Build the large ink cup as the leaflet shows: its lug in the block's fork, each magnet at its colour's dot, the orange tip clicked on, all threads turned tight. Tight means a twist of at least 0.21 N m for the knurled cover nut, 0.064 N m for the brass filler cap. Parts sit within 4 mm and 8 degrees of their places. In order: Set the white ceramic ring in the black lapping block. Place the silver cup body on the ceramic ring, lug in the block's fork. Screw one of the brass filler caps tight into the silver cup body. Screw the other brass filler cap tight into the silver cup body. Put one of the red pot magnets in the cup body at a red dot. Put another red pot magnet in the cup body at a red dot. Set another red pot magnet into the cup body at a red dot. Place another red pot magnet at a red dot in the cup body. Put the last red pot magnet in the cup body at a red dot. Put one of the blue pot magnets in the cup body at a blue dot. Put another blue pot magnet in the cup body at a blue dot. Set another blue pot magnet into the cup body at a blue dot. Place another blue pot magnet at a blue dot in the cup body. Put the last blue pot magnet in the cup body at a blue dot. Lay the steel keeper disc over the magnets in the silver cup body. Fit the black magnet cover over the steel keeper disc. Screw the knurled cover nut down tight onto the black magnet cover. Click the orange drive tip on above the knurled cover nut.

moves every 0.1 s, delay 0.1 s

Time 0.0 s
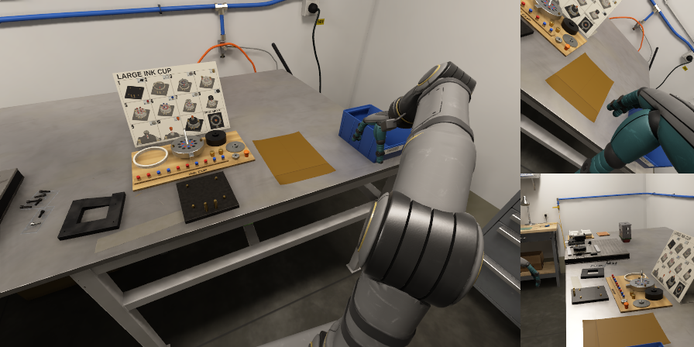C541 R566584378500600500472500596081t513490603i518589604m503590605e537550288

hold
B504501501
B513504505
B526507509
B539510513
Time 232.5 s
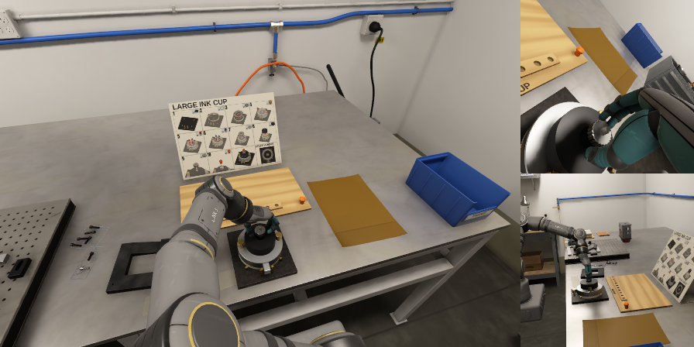C541 R500637355500600500594500533036t512515604i520564605m505564605e485566267

R502500500500434500500
R502501500500436500500
R502503500500443500500
R502504500500452500500e553484511
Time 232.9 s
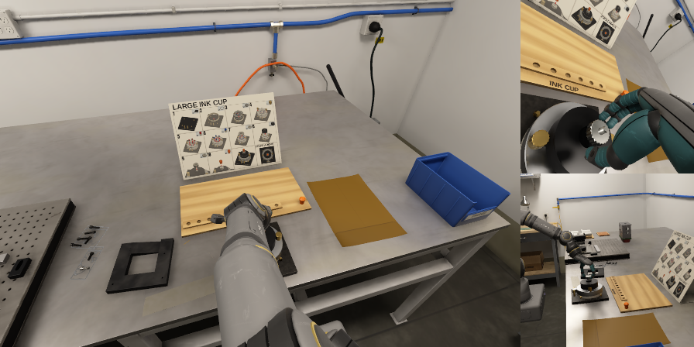C541 R500636355499600500532500595036t512515604i520564605m505564605e508553260

R502503501500458499500e542491513
R502501502501460499500
R502500502501460500500
R503501502500460500500
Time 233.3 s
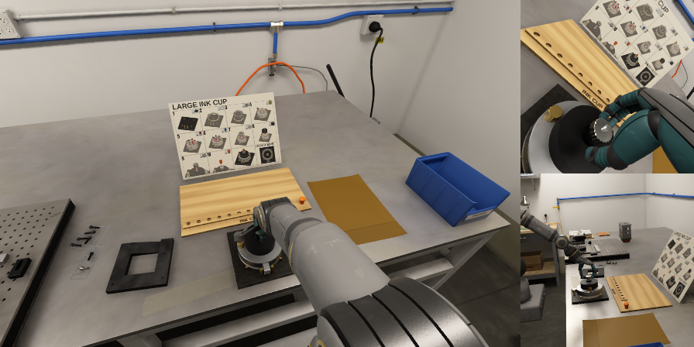C541 R500637354500600500477500597036t512515604i520564605m505564605e525549265

R502500502500457500500
R501499502500448500500i499499500
R500499503501440501500
R500499504501435501500
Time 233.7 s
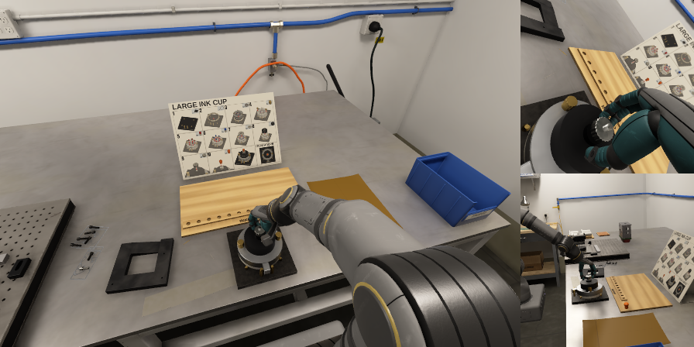C541 R500637354501600499431502572036t512515604i520565605m505564605e531548273

R501499503501433501500i500499500
R501500502500432501500
R501500502500433501500
R500500501500433500500
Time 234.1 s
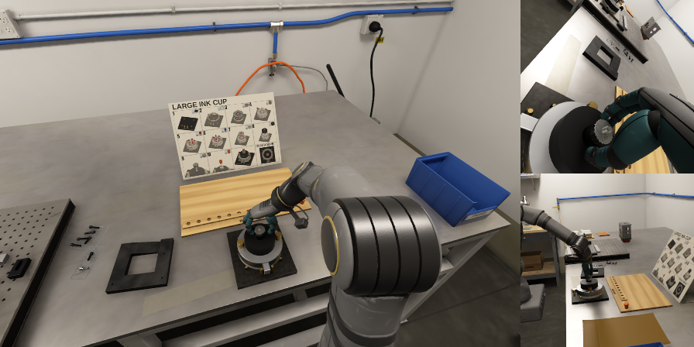C541 R500637355500600500400500501036t512515604i520564605m505564605e527551290

R499500501500433500500
R499500500499433500500
R499500501499440500500
R499500501499461500500
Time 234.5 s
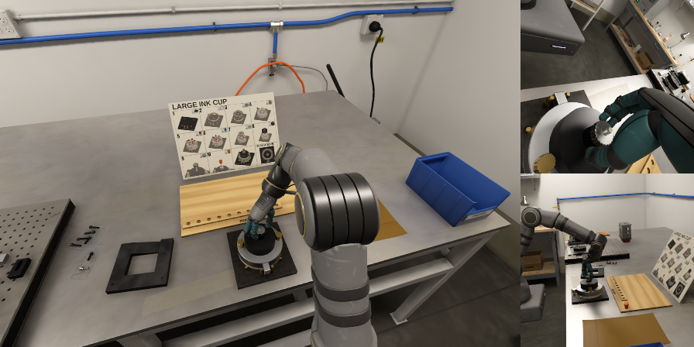C541 R500637355500600501431500427036t512515604i520563605m505564605e522558305

R500500500500482500500
hold
Rt500504500i500496500m500496500
Rt500509500i500490500m500491500
